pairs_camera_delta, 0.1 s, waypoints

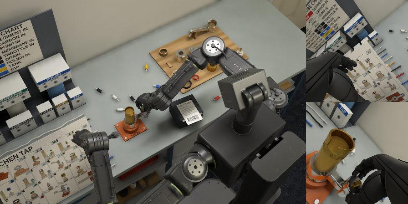R -42 34 1774, -1 55 83, -65 -64 41, 34, tips 11 16 104, 21 63 105, 6 63 105, -9 35 47, -19 34 43. L -233 159 1447, 0 55 83, 65 64 -42, 81, tips 13 10 103, 18 -89 104, 3 -90 105, -11 -90 102, -24 -88 86. Base. Camera 1597, 1 -55 -83

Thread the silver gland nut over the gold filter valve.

R: position x=+1 y=+0 z=+0 rotation rx=+0.3 ry=-20.3 rz=-31.4 grip=+4 thumb thumb_x=+1 thumb_y=-2 thumb_z=+0 index index_x=+0 index_y=+3 index_z=+0 middle middle_x=+0 middle_y=+2 middle_z=+0 ring ring_x=+0 ring_y=+0 ring_z=+0 little little_x=+0 little_y=+0 little_z=+0 | L: position x=+1 y=-1 z=+0 rotation rx=+0.0 ry=-0.1 rz=+0.0 | base forward=+0 left=+1 turn_left=+0.0
